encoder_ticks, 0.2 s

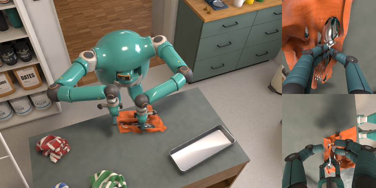R joints 112 69 -63 110 104 -100 -96, 465 -169 964, -1 0 -100, -97 25 1, 26, tips 0 -22 130, 12 21 131, -12 21 130. L joints 118 34 -78 85 -84 89 66, 505 -29 880, 0 0 -100, 98 -18 0, 0, tips 0 5 144, 12 -3 146, -12 -4 146. Torso joints 386. Base. Camera 1274 -280 2101, -62 20 -76, 32 95 -1
3320,2831,1334,3304,3229,915,954,26,0,-22,130,12,21,131,-12,21,130,3396,2440,1162,3021,1092,3055,2799,0,0,5,144,12,-3,146,-12,-4,146,386,0,0,2048

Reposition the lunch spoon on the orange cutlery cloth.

3320,2830,1333,3304,3229,915,955,26,0,-22,130,12,21,131,-12,21,131,3397,2447,1164,3024,1094,3058,2797,0,0,2,143,12,-1,145,-12,-2,145,386,0,0,2048
